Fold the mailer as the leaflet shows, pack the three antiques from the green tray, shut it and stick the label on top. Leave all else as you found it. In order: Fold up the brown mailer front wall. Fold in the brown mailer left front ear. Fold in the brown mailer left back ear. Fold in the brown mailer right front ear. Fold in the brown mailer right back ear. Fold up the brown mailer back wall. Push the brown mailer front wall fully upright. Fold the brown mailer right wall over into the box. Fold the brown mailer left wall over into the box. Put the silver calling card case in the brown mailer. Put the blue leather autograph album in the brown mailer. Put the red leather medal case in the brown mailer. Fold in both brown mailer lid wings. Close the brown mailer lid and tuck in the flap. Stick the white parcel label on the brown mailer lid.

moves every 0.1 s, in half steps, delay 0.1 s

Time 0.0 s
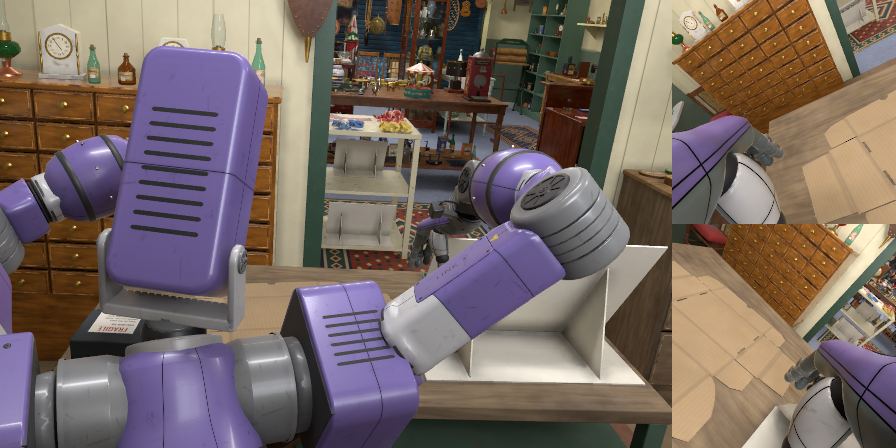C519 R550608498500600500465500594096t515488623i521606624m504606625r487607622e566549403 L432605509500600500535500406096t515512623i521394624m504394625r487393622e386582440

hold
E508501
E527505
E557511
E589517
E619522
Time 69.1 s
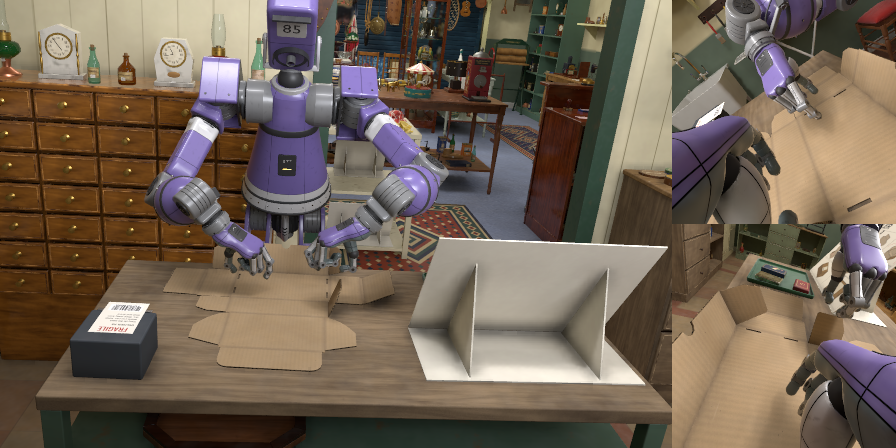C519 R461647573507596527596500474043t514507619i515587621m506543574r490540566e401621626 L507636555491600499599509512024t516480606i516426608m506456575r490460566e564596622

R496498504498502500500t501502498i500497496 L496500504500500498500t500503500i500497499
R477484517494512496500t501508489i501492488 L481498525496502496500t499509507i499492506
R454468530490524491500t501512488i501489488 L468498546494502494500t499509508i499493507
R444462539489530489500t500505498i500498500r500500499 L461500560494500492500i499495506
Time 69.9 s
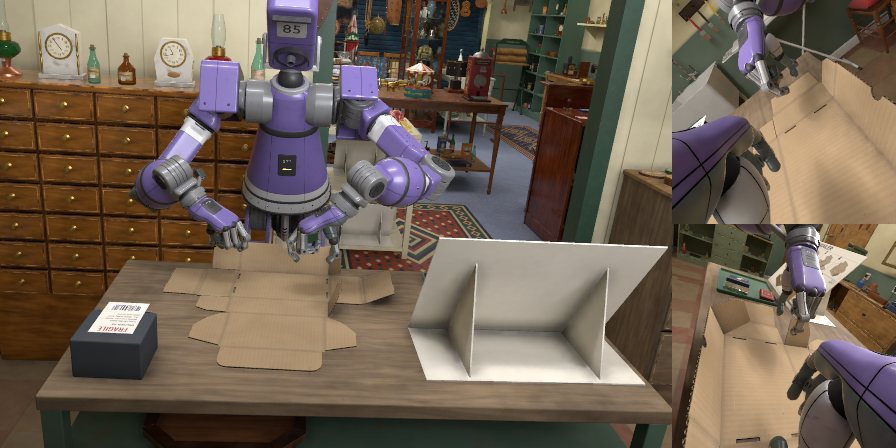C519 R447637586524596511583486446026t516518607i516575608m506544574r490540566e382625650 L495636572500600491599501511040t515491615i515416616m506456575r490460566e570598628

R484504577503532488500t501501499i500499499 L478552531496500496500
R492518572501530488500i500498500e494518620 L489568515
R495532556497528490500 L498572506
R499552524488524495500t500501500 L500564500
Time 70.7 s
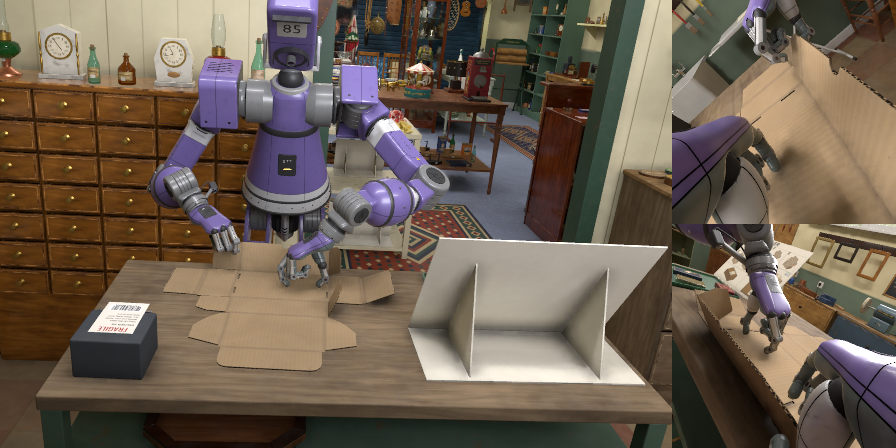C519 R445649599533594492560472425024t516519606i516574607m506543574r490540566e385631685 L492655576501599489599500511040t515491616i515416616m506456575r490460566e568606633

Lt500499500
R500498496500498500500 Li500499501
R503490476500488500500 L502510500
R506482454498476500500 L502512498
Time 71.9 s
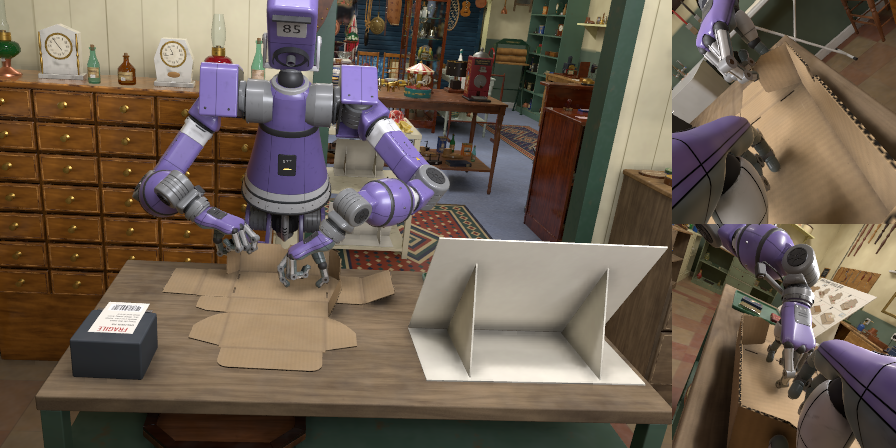C519 R456643586533594501591469471025t517519607i516574608m506543574r490540566e385628651 L492655576501599489599500511039t515491615i515416616m506456575r490460566e568606633

R543496516494470504500t501501499
R541496522498474504500
R535500526500480506500 Li500497501
R529504524500486504500
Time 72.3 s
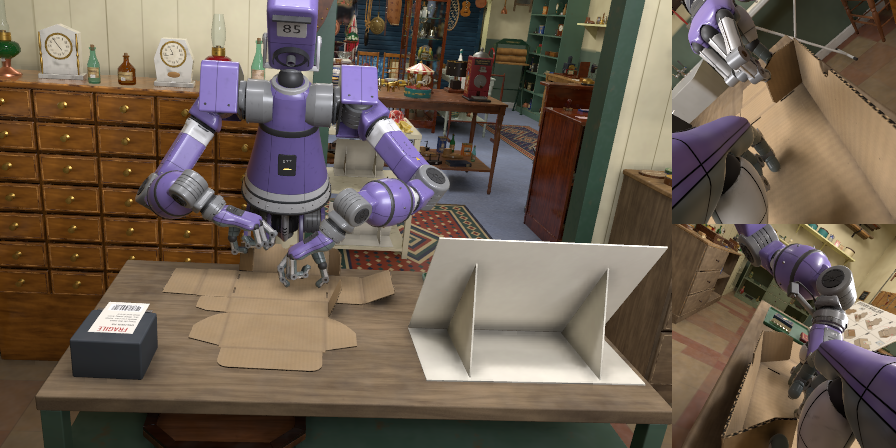C519 R464642590529596504595472491024t517519606i516574608m506543574r490540566e389627645 L492655576501599489599500511039t515491615i515416616m506456575r490460566e568606633

R519502515500492502500
R504500504500498502500
R474494497496506504500 Li501497502
R444486493490510507500
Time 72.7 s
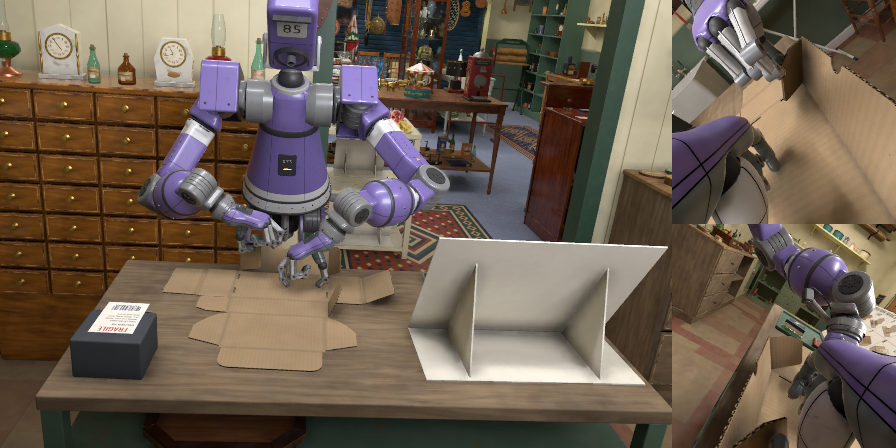C519 R465642592527596503596474493024t517520606i516574608m506543574r490540566e389627645 L492655576501599489599500511039t515490615i515416616m506456575r490460566e568606633

R426480504491512510500t500500501
R417480514495510510500t499500501e446478537 Lt500500501
R414492492499506510500
R412504459502502508500
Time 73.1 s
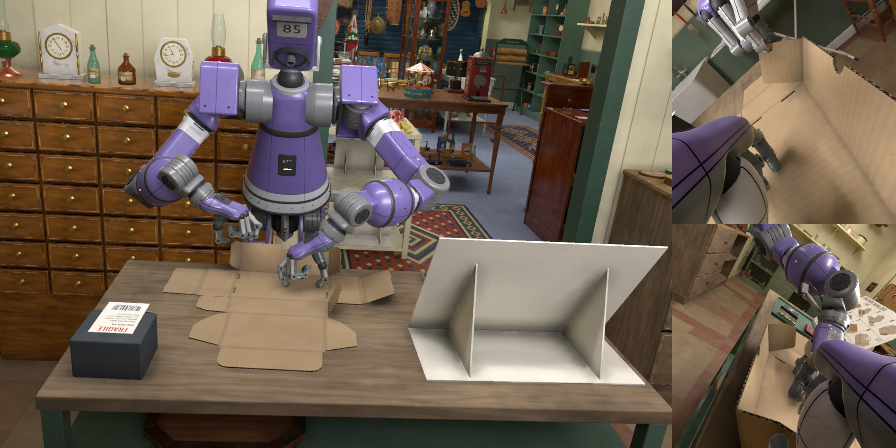C519 R447638592520598497597480487024t517520607i516574608m506543574r490540566e378622651 L492655576501599489599501511039t515490616i515416617m506456575r490460566e568606633

R413512439502500506500 Lt500501500
R411514435502500506500
R415518440502500506500 Lt500501500
R421528448500500506500 Li500496501
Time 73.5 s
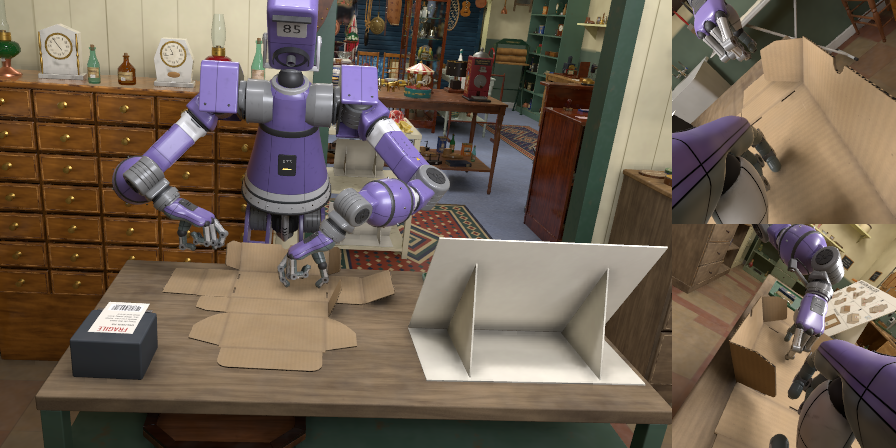C519 R428641580516599498598484487024t517520607i516574608m506543574r490540566e374617647 L492655576501599489599501511039t515490616i515416617m506456575r490460566e568606633

R432556464
R449576483
R474556497
R492522500
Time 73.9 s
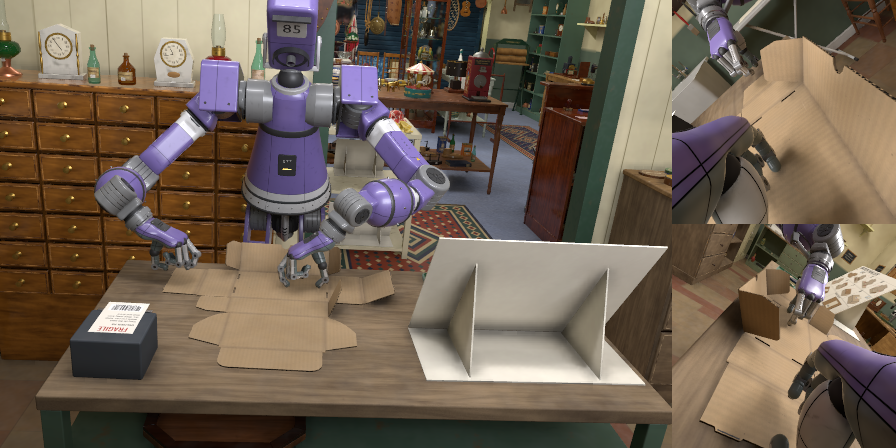C519 R417653575515599498598485487024t516520607i516574608m506543574r490540566e374617647 L492655576501599489599501511039t515490615i515416617m506456575r490460566e568606633

Li499495501
hold
R500502498 Lt501502500
R500516494
R500528492500500502500
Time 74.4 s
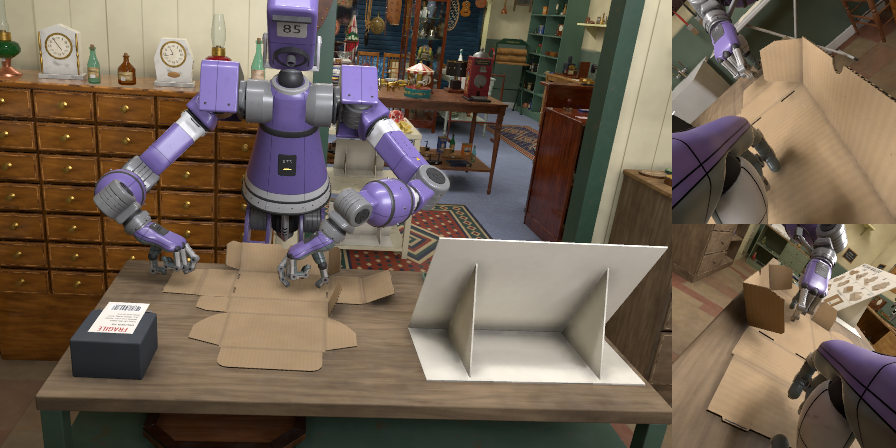C519 R417654575514599498598486487024t516520607i516574608m506543574r490540566e375617647 L492655576501599489599501511039t515491615i515416616m506456575r490460566e568606633

R506524494
R514508497
R518502499
R518500501500500498500t500499500
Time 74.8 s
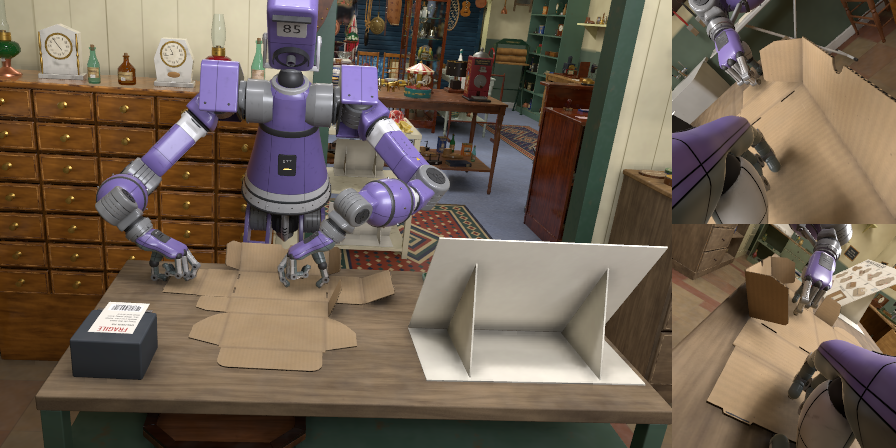C519 R419657574513599498598487487024t516520606i516574608m506543574r490540566e376618646 L492655576501599489599501511040t515491615i515416616m506456575r490460566e568606633

R512486501499500486500 Li500495500
R508472500497500474500 Lt501500500
R506464500498500468500t501503498 Li500494501
R508464498496500466500 Lt501500501
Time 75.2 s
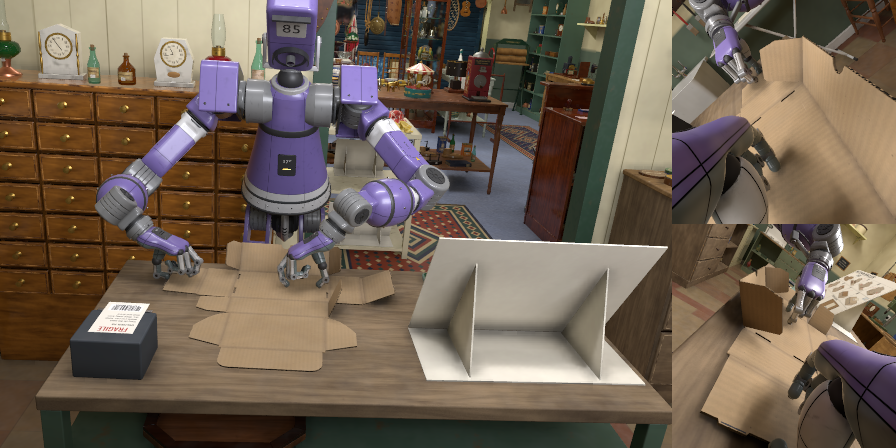C519 R420653574525597496596475487027t516517608i516574608m506543574r490540566e376619647 L492655576501599489599500511041t515491615i515415616m506456575r490460566e568606633

R512464499496500464500t501504498
R514466501496500464500t501504498 Lt501499501
R518470501496498464500 Li500496501
R522472501496498464500
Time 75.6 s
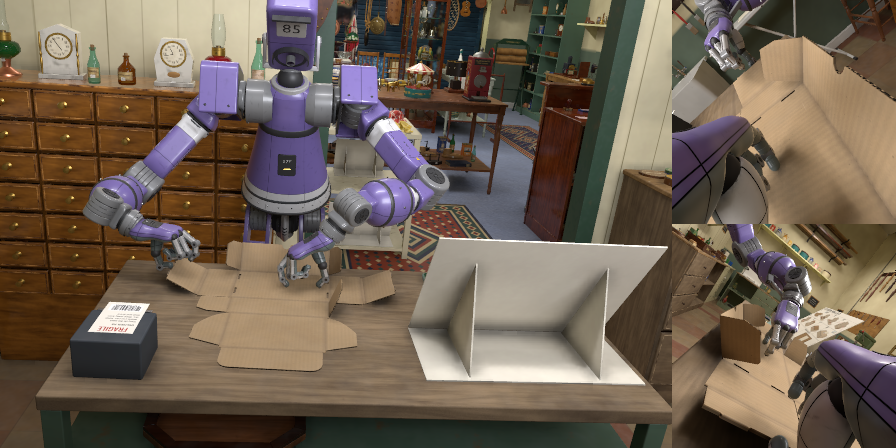C519 R423645574548587493587452489024t517519606i516574608m506543574r490540566e378622649 L492655576501599489599500511041t515491616i515415616m506456575r490460566e568606633

R524476501496500462500 Li500497501
R526478501496500462500
R530482500498500466500t501500501
R526484499499500476500t501499501
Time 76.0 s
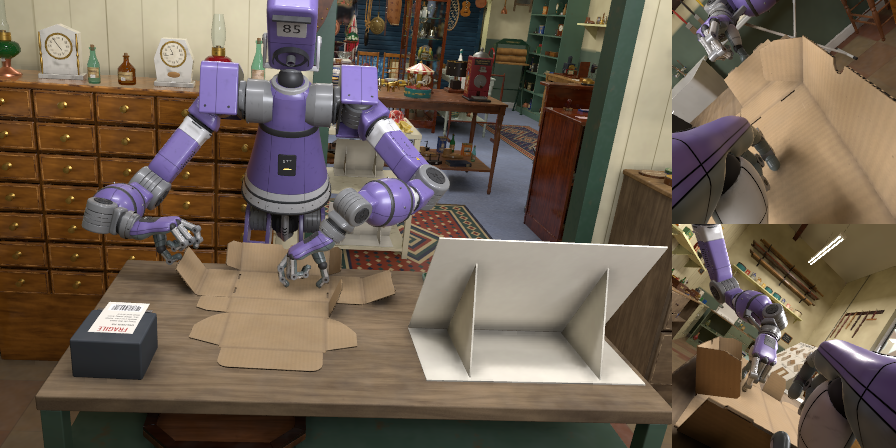C519 R428638575569572491571430491022t517522605i516574608m506543574r490540566e384626649 L492655576501599489599500511041t515491616i515414616m506456575r490460566e568606633

R494486500500500498500t501498501
R460486494503500520500t501498501 Lt501500500i501498502
R461490474504498532500t500498501
R482498453504498536500t499499501 Li500499501
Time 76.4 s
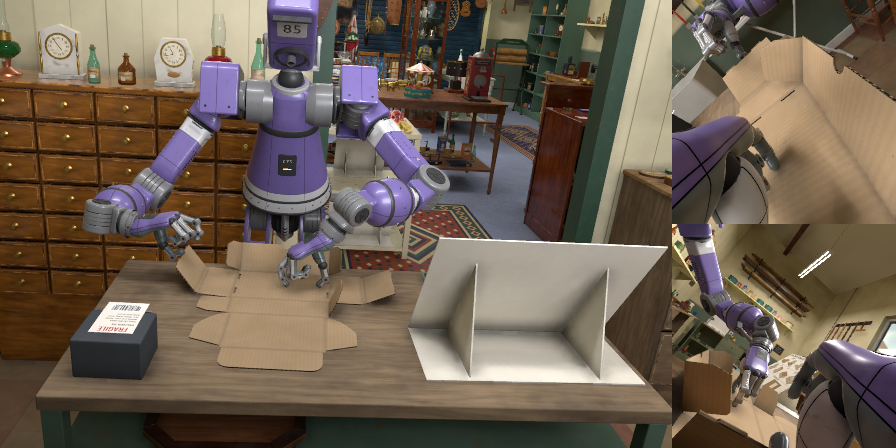C519 R424635574566575491574433490024t518520606i516574608m506543574r490540566e380622646 L492655576501599489599500511040t515491616i515415616m506456575r490460566e568606633

R505504438504498536500
R518508427504498536500t499500500 L502514502
R526510423502498534500
R530514423502498536500
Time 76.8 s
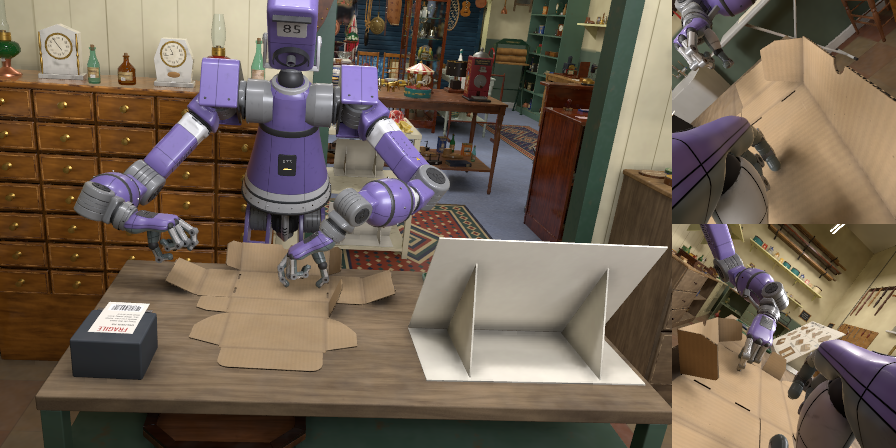C519 R425637560545589496589455490025t517519606i516574608m506543574r490540566e384614631 L492655576501599489599500511040t515491616i515415616m506456575r490460566e568606633

R537530440502498534500 Lt500499500
R548548458502500532500 Li500499501
R557568477503500528500
R554570493501500522500
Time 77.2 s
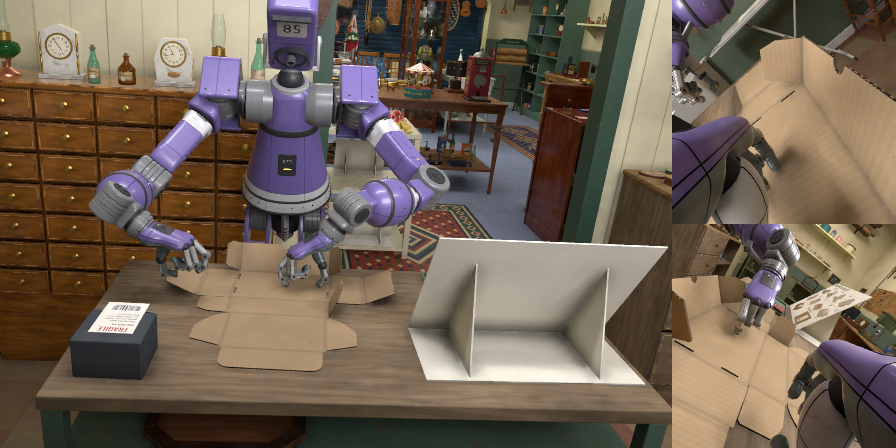C519 R433645549522598498597478491025t517519606i516574608m506543574r490540566e393610620 L492655576501599489599500511040t515491616i515415616m506456575r490460566e568606633

R536548500499500514500
R514518501
Li501500501
hold
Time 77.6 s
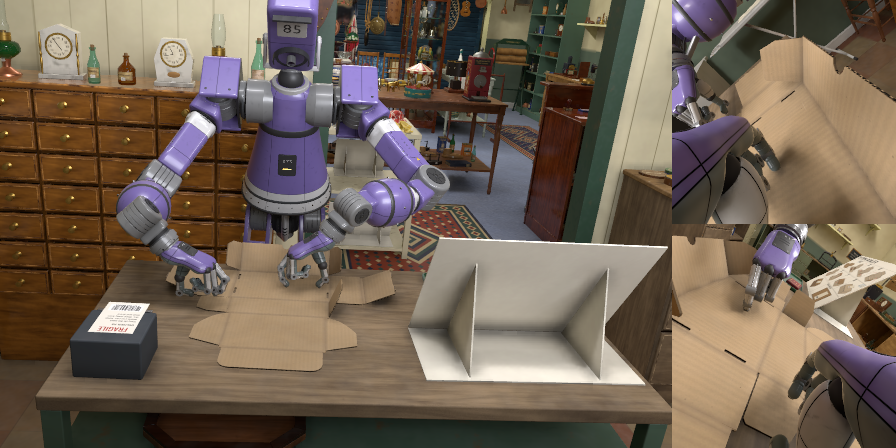C519 R439653549513599499599486491025t517519606i516574608m506543574r490540566e396612620 L492655576501599489599500511040t515491615i515415616m506456575r490460566e568606633

Lt500500499
hold
R500510498
R500526500 Li500500501
R506528500502502500500 Lt500500501
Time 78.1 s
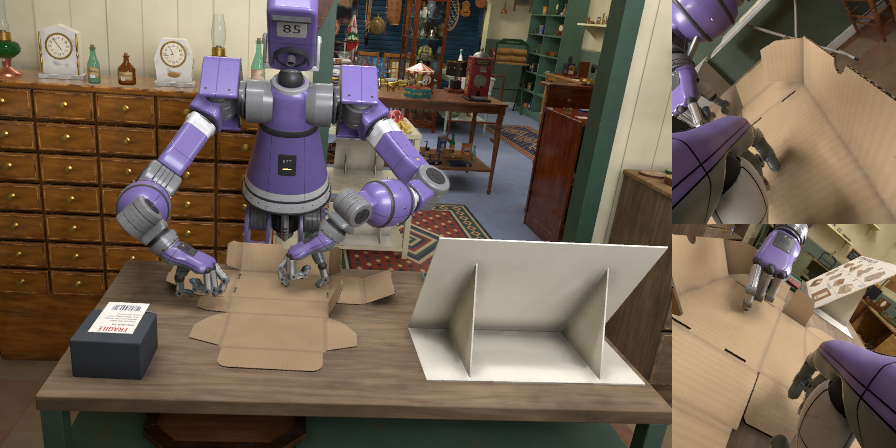C519 R439655549514599498599486491025t517519606i516574608m506543574r490540566e396612620 L492655576500599489599501511040t515490615i515416616m506456575r490460566e568606633

R512516501
R516506499500500500500
R518504499
R516494499498500492500 Lt500501501
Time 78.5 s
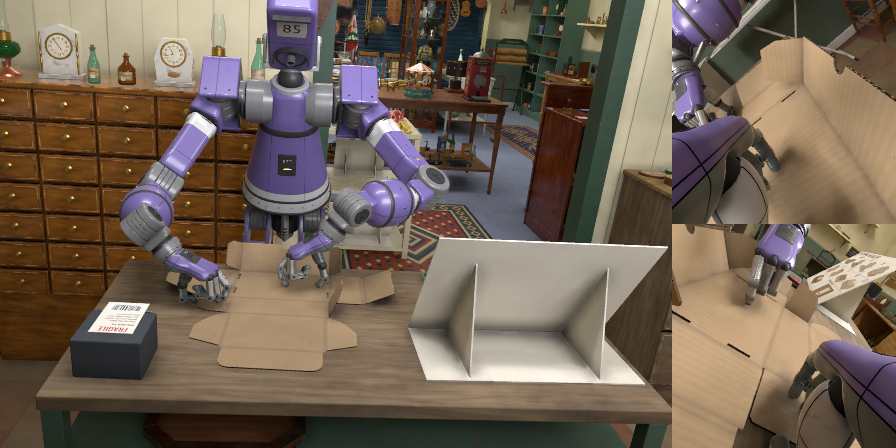C519 R441657549514599499599486490025t516519606i516574608m506543574r490540566e398613620 L492655576501599489599501511039t515490615i515416616m506456575r490460566e568606633

R508480500499500480500
R506466500498500470500 Li501499502
R506462500496500466500t501502499
R510462501496500464500
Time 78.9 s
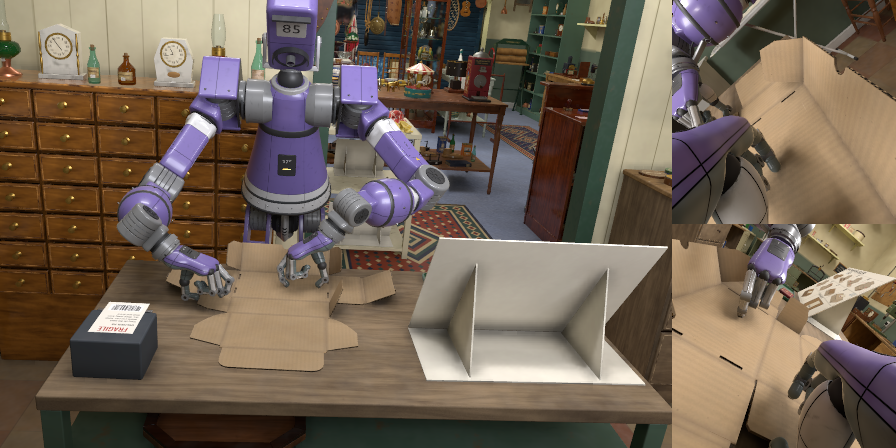C519 R443652549528596497595472490026t516518607i516574608m506543574r490540566e397614621 L492655576501599489599500511040t515491615i515417616m506456575r490460566e568606633

R514466501498500464500 Li501498501
R518470501498498462500t501502499
R522472501496498462500t502502500 Li501497501
R528480499497500472500t502502500
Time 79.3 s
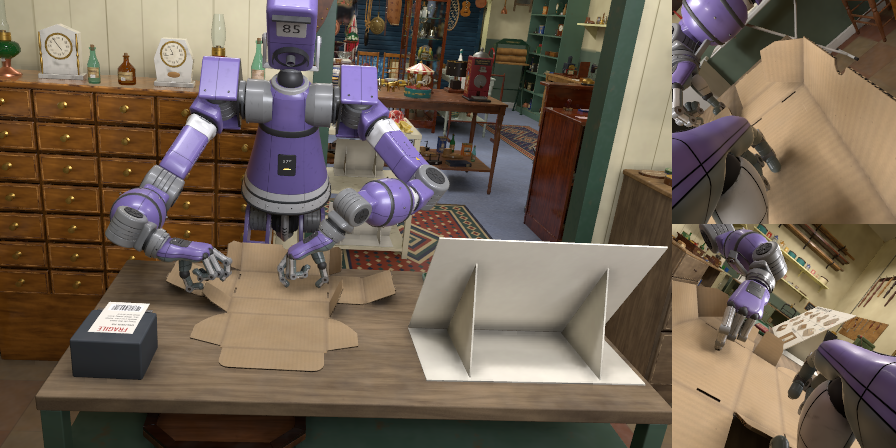C519 R446644549552585495585447492025t516519606i516574608m506543574r490540566e399616622 L492655576501599489599500511039t515491616i515417617m506456575r490460566e568606633

R538490500501500490500t501501500
R546502500501500510500t501501500
R550512501505498524500t501499501
R548520500504500532500t500495502
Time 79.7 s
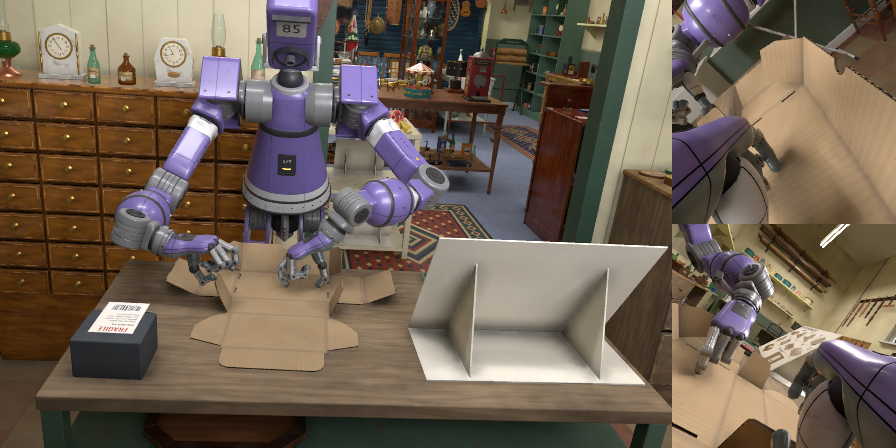C519 R453640549554584494583445492018t517526604i516574608m506543574r490540566e401616622 L492655576501599489599500512039t515491616i515416617m506456575r490460566e568606633

R546522500504500536500t500492503 Li501497501
R542508498504500536500t499496502
R542512498504500536500 Lt499501500i500497501
R544518498502500532500
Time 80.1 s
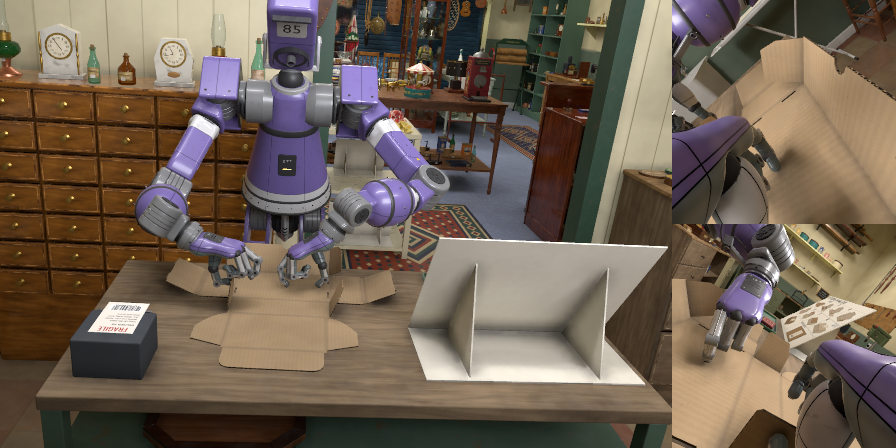C519 R461644549530595498595470491025t517518607i516574608m506543574r490540566e405614618 L492655576501599489599500512039t515490616i515416616m506456575r490460566e568606633

R542524498501500526500t499499500
R528520499501500516500t499500500
R514510499
R502502498500500502500t500501499
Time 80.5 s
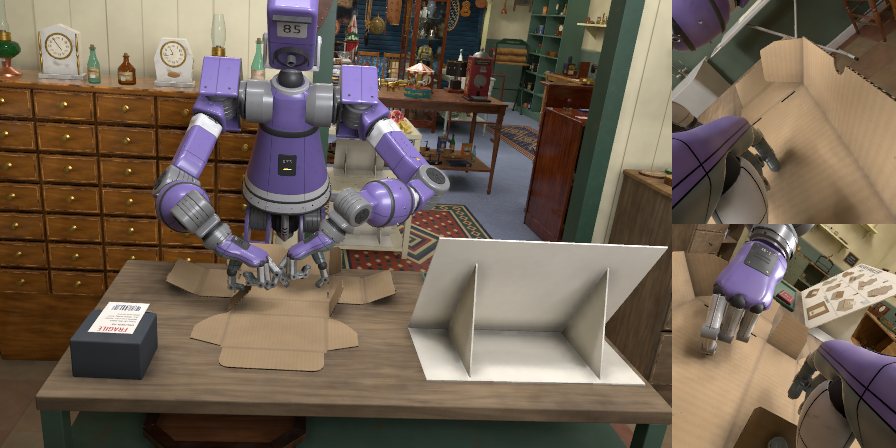C519 R468648549514599499599486490027t516517607i516574608m506543574r490540566e409613615 L492655576501599489599501511039t515490615i515416616m506456575r490460566e568606633

hold
R500502500t501502499
Rt500502499
R494502498t499500500i501495500
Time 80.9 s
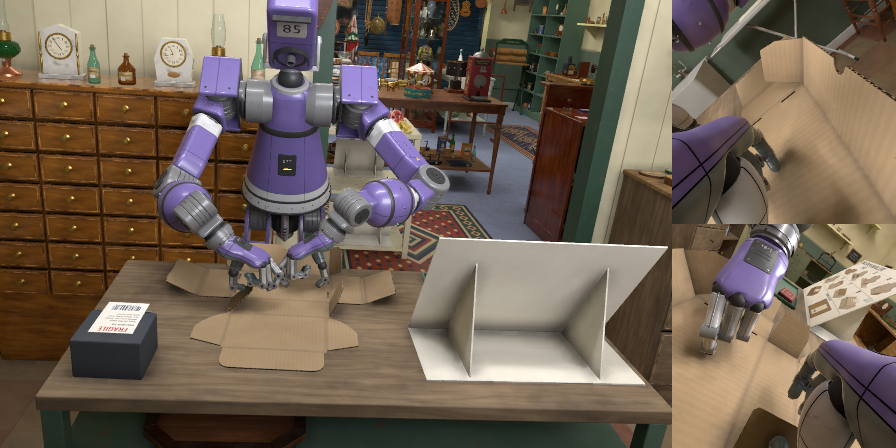C519 R468648549514599499599486490025t517518606i516574608m506543574r490540566e409613616 L492655576501599489599501511039t515490615i515416616m506456575r490460566e568606633

R482500495502498502500t500499500
R474500493504496502500i501495500
R472500493504496502500i500495500 Li501496501
R472502493504496504500i500495500
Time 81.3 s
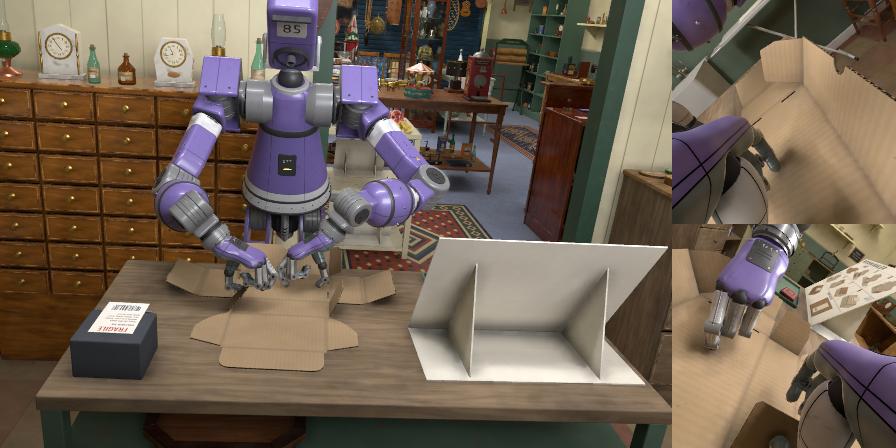C519 R464648549513599500599488492023t517518606i517569608m506543574r490540566e408611614 L492655576501599489599501511039t515490615i515416616m506456575r490460566e568606633

R472502493504496504500i500495500
R474500493504496504500i500495500 Lt499502501
R472500493504494504500i500495500
R472500493i500495500
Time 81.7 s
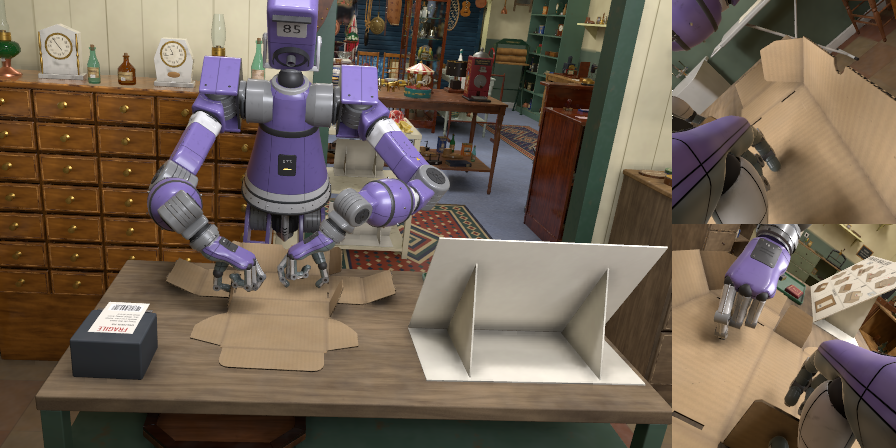C519 R458648547509600503599491495021t517518606i518564608m506543574r490540566e408608612 L492655576501599489599501512039t515490615i515416616m506456575r490460566e568606633

R474500493502496504500i501495500
R480500493502496504500i501495500 Lt499502500
R490500497502498502500i501495500
Ri500495500
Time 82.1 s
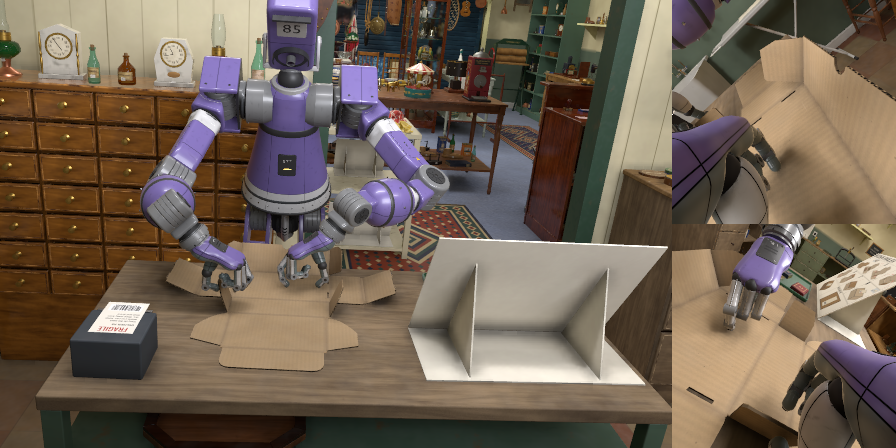C519 R453648546507600505600493498018t517518606i519558608m506543574r490540566e407606611 L492655576501599489599500512040t515490615i515416616m506456575r490460566e568606633

Ri500495500 Li500496501
Ri500499499
Rt500505499i501496497m500500499r500500499
Rt500502500i501497499m500501500r500499500
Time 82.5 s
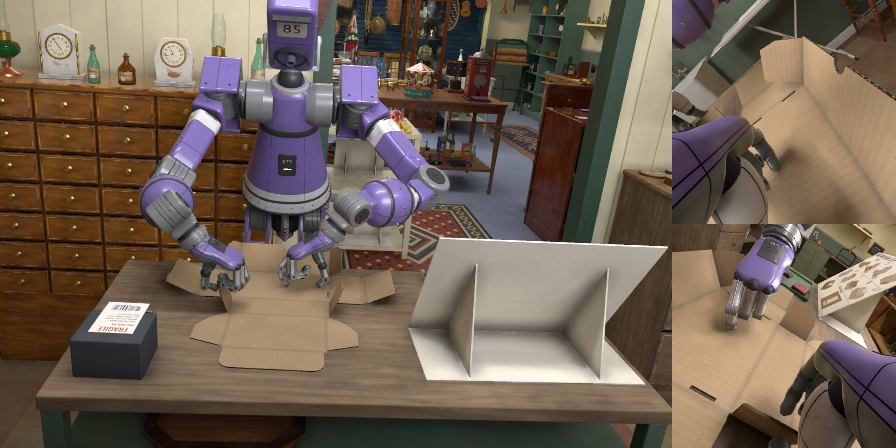C519 R453648547507600505600493498016t517518606i519554608m506543574r490540566e407606611 L492655576501599489599501512040t515491615i515416616m506456575r490460566e568606633

Rt500504500r500500501
Rt501505500i500499501m500500501r500500501
Lt500502501
Rt501505500
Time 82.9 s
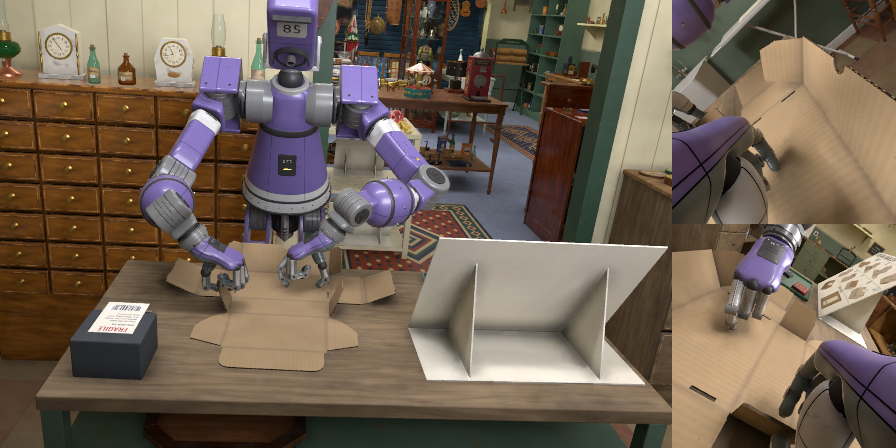C519 R453648547507600505600493498009t517524606i520551607m506544574r490540567e407606611 L492655576501599489599501511040t514491615i515416616m506456575r490460566e568606633

Rt500505500
R500502498t500505500
R500502496t500505500 Lt500502500
R500502496t500505500 Lt501502500
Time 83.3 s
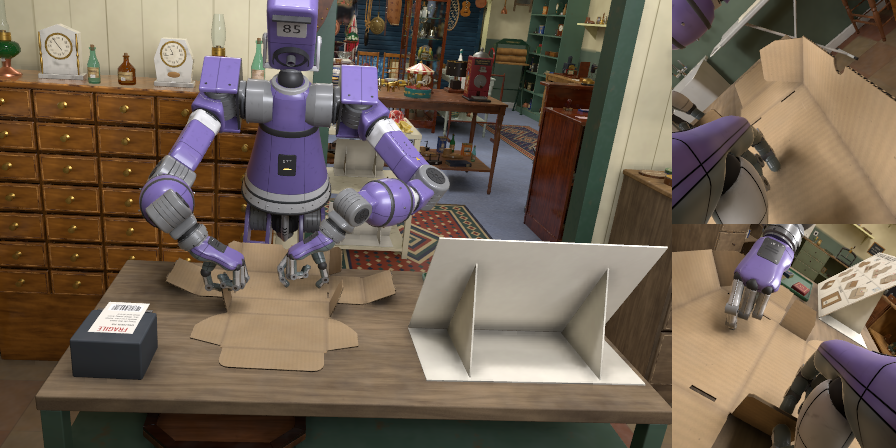C519 R453648546507600505600493498003t517530606i520551608m506543574r490540567e407606611 L492655576501599489599500511040t515491615i515416616m506456575r490460566e568606633

Rt500505500
Rt500505500 Li500496502
Rt500501500i500499500
Rt501507496i501493496m500500498r500500498
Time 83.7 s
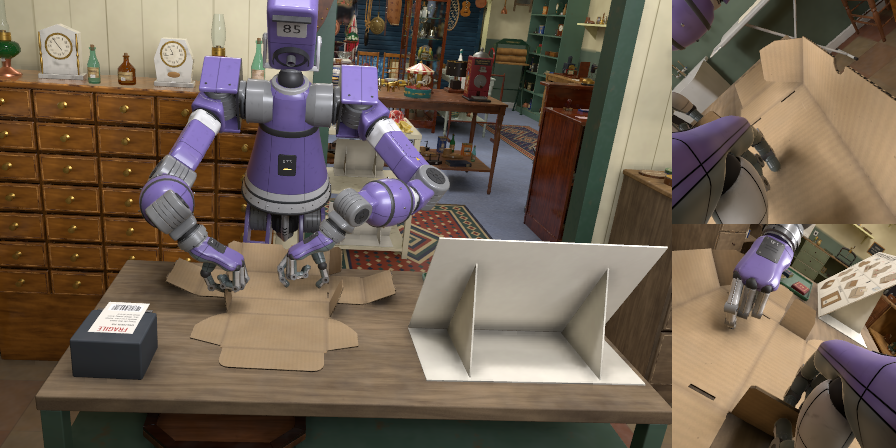C519 R453648546507600505600493498000t518534607i520551608m506543574r490540567e407605611 L492655576501599489599501511040t515491615i515416616m506456575r490460566e568606633

R500500500t501513492i502488492m500500497r500500497 Lt501501501
R500494508494500500500t502516490i503486490
R499486518486502501500m500500497r500500497e461522528
R499484526484502501500t502517491i503485489m500500497r500500497
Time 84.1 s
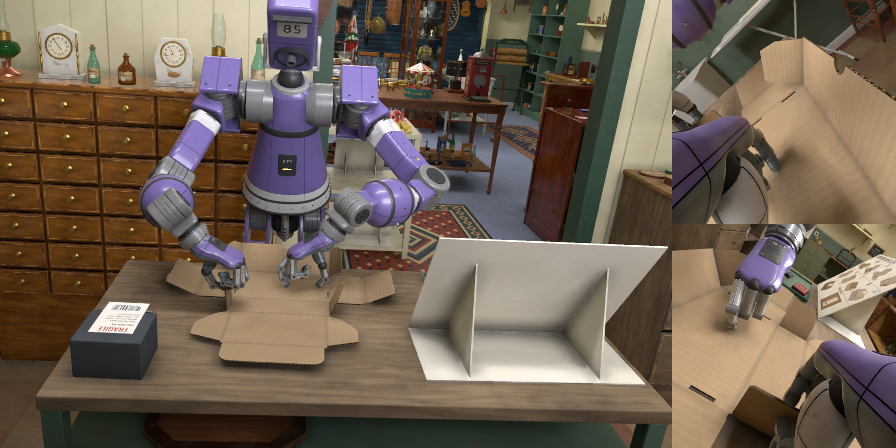C519 R453647548506600500600494498000t518535606i520549607m506544572r490540563e404608614 L492655576500599489599501511040t515491616i515416617m506456575r490460566e568606633

R499484528484500499500m500500497 Li500496501
R500486530484500499500t502518490m500500497r500500497
R502488530482502499500m500500497 Lt501501500
R502492532482502499500t502518489m500500497r500501497 Li498497501
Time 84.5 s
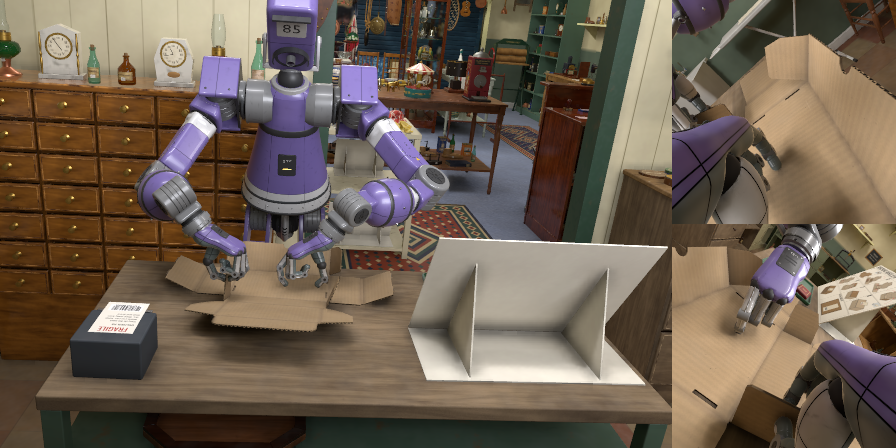C519 R453644553506599487600494497000t518535607i520549608m506545569r490540560e396613621 L491655576500599489599501511040t515490616i516414617m506456575r490460566e568606633

R502494534484500499500
R502498534484500499500i503485487m500500497r500501498 Li498498500
R502502532484500499500
R504508534484500501500m500500497r500501498 Li498499500
